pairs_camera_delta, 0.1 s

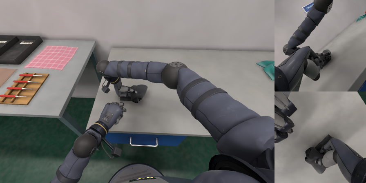R -19 17 672, 90 27 35, -44 55 71, 8, tips 14 25 126, 21 48 125, 3 49 126, -13 48 122, -28 49 109. L -63 93 567, 30 3 95, -35 93 9, 0, tips 21 -44 80, 18 -48 125, 6 -43 75, -10 -40 66, -22 -38 60. Base. Head -12 52. Camera 1374, 0 -62 -79

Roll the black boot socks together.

R: position x=+0 y=-3 z=-4 rotation rx=-0.5 ry=-0.9 rz=+1.3 grip=+7 thumb thumb_x=+1 thumb_y=+1 thumb_z=-2 index index_x=+0 index_y=+17 index_z=+2 middle middle_x=+0 middle_y=+15 middle_z=+0 ring ring_x=+0 ring_y=+16 ring_z=+1 little little_x=-1 little_y=+20 little_z=+1 | L: position x=+0 y=+0 z=+0 thumb thumb_x=+0 thumb_y=-1 thumb_z=+0 index index_x=+0 index_y=+0 index_z=+0 middle middle_x=+0 middle_y=+0 middle_z=+0 ring ring_x=+0 ring_y=+0 ring_z=+0 little little_x=-1 little_y=+0 little_z=+1 | base forward=+0 left=+0 turn_left=+0.0 | head pan=+0.1 tilt=+0.0
